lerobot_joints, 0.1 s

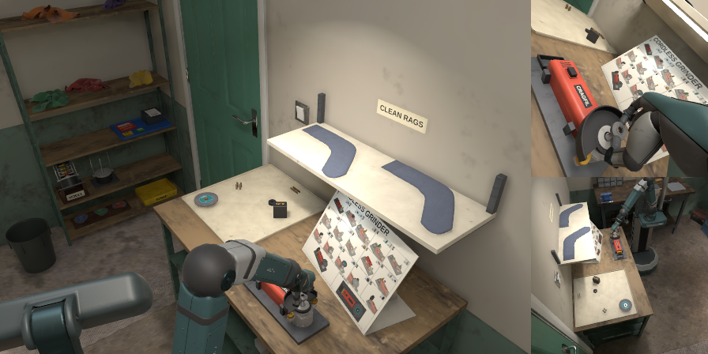R joints 70 10 126 6 -2, 243 -448 109, -2 -1 -100, 37 -93 0, 13, tips 17 27 106, 18 65 108, 6 44 65. Torso joints 577. Base. Camera -476 163 1139, 70 -47 -54, -57 -82 -2
{"j1.pos": 69.5, "j2.pos": 10.4, "j3.pos": 126.0, "j4.pos": 6.4, "j5.pos": -1.8, "grip.pos": 14, "thumb_x.pos": 16.9, "thumb_y.pos": 26.8, "thumb_z.pos": 106.3, "index_x.pos": 17.7, "index_y.pos": 65.5, "index_z.pos": 107.9, "middle_x.pos": 6.4, "middle_y.pos": 44.5, "middle_z.pos": 64.8, "t1.pos": 576.7, "forward.pos": 0.0, "left.pos": 0.0, "turn_left.pos": 0.0}

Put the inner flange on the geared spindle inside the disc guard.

{"j1.pos": 69.6, "j2.pos": 10.3, "j3.pos": 126.1, "j4.pos": 6.3, "j5.pos": -1.5, "grip.pos": 0, "thumb_x.pos": 16.5, "thumb_y.pos": 28.6, "thumb_z.pos": 104.7, "index_x.pos": 18.4, "index_y.pos": 61.0, "index_z.pos": 106.3, "middle_x.pos": 6.4, "middle_y.pos": 44.6, "middle_z.pos": 64.8, "t1.pos": 576.7, "forward.pos": 0.0, "left.pos": 0.0, "turn_left.pos": 0.0}
